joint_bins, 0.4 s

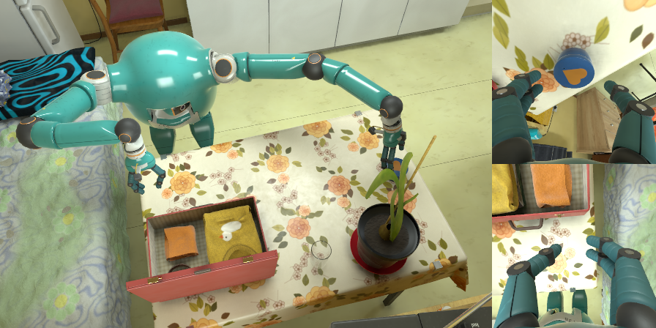R joints 137 62 -77 110 -80 91 -11, 499 -85 179, 22 1 -98, 0 -100 -1, 37, tips 0 -28 146, 12 26 147, -12 26 147. L joints 83 99 -56 45 97 -73 -74, 506 764 85, 23 22 -95, -71 71 -1, 96, tips 0 56 146, 12 -57 147, -12 -57 147. Torso joints 315. Base. Camera 1206 162 1290, -55 6 -84, 18 98 -5

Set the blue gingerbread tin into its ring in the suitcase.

128 128 128 128 128 128 128 75 128 128 128 128 128 128 128 128 128 140 104 111 88 132 137 107 191 128 128 127 128 128 127 128 128 127 128 128 128 128
